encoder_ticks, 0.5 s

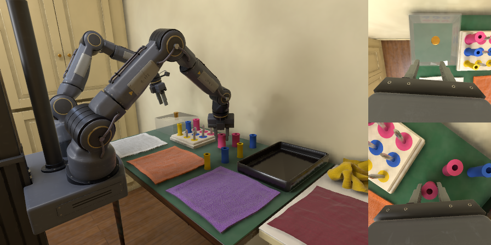R joints -7 50 -15 79 8 38 -50, 621 -181 57, 25 22 -94, 65 -76 -1, 37. L joints -6 34 -9 79 -16 52 -1, 595 255 178, 26 -2 -97, -9 -100 0, 53. Torso joints 493. Base. Camera -96 -868 412, 57 77 -27, 79 -61 -7
1973,2611,1883,2945,2139,2476,1480,37,1985,2431,1942,2950,1869,2642,2033,53,493,0,0,2048

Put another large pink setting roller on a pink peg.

1926,2544,1865,2912,2117,2580,1524,34,1985,2432,1942,2950,1869,2642,2032,53,493,0,0,2048
